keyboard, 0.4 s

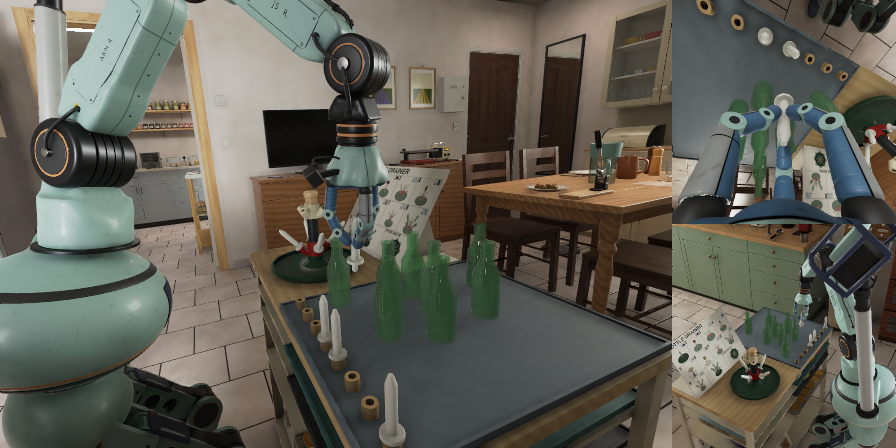R 23 147 508, -5 99 12, -28 -13 95, 8, tips 0 -12 146, 10 5 146, -11 6 146. Base. Camera 344, -1 23 97, 100 6 0

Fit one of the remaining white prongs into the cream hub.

> d3 r30 w91 i6 e3 j8 x8
